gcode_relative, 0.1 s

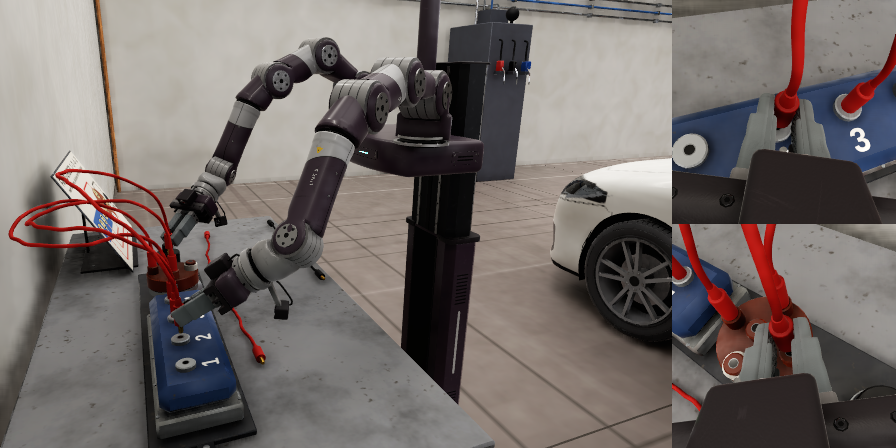R 623 52 151, 62 56 -55, 66 -75 -1, 16. L 633 414 138, 75 -35 -56, -42 -91 -1, 16. Base. Camera 686 1167 510, -37 -88 -29, -92 38 2

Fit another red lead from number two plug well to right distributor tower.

T1 G91 G1 X0.3 Y0.2 Z-2.1 A0.0 B0.0 C0.0 S0.3
T2 G91 G1 X-0.3 Y0.1 Z-2.0 A0.0 B-0.2 C0.0 S0.0
